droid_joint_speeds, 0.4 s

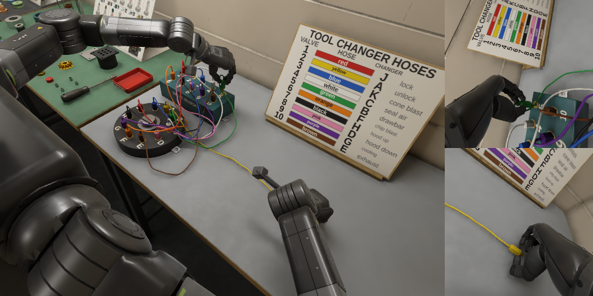R joints 28 71 -44 123 35 -68 64, 416 -337 10, -1 0 -100, 98 -20 -1, 15, tips 17 26 106, 17 68 108, 6 43 75, -10 40 66, -21 39 60. L joints 89 31 -91 83 61 -48 10, 634 99 127, 30 18 -94, -69 72 -8, 6, tips 15 -35 124, 24 -58 126, 6 -54 125, -10 -43 56, -22 -42 51. Torso joints 314. Base. Camera 17 -406 645, 53 43 -73, 64 -77 0

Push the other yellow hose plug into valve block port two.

[-0.05, -0.03, -0.02, -0.05, -0.07, 0.05, 0.02, 0.84, 0.000, 0.000, 0.000, 0.000, 0.000, 0.000, 0.000, 0.000, 0.000, 0.000, 0.000, 0.000, 0.000, 0.000, 0.000, 0.00, 0.00, 0.00, 0.00, 0.00, 0.00, 0.00, 1.00, 0.000, 0.000, 0.000, 0.000, 0.000, 0.000, 0.000, 0.000, 0.000, 0.000, 0.000, 0.000, 0.000, 0.000, 0.000, 0.000, 0.000, 0.000, 0.000]
